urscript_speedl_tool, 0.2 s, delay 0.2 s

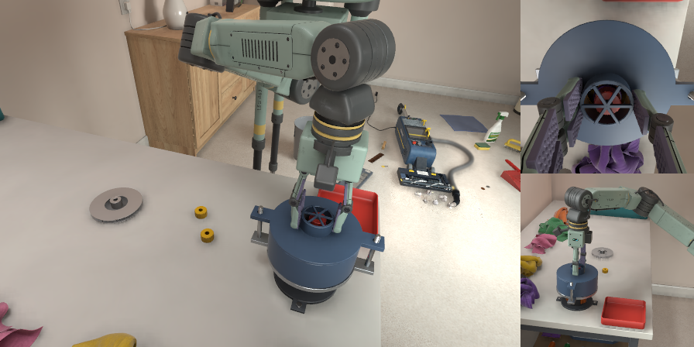R 106 339 352, 0 100 -1, 95 0 -30, 51. Base. Camera 489, 3 59 80, 100 -4 0

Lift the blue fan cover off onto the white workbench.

speedl(in_tool([0.002, 0.003, -0.149, 0.00, 0.00, 0.00]), a=5)
rq_move(168)
set_base([0.000, 0.000, 0.00])
